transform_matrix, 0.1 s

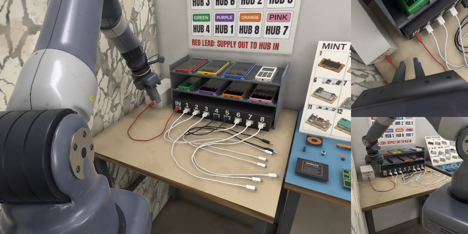R 674 -35 85, 22 -24 -95, -69 -72 2, 24. Base. Camera -161 -204 471, 87 10 -49, 7 -100 -7
matrix: 0.688 -0.691 0.220 0.674 -0.649 -0.722 -0.238 -0.035 0.324 0.021 -0.946 0.085; gripper: 0.024
base: 0.000 0.000 0.000

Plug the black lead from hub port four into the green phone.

matrix: 0.577 -0.796 0.180 0.645 -0.745 -0.604 -0.284 -0.075 0.335 0.029 -0.942 0.084
